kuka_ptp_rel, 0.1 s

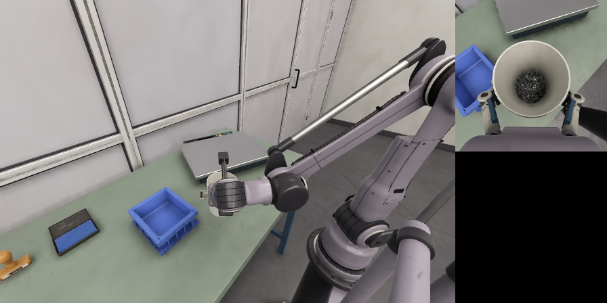R joints -50 -3 127 -45 91 -86, 326 124 152, 53 -48 -70, -70 -71 -4, 81. Camera 58 412 548, 55 -64 -53, -76 -65 0

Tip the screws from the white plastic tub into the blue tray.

PTP_REL {A1 0.21, A2 0.90, A3 -2.16, A4 1.08, A5 -2.94, A6 -0.03}
GRIP(71.4)
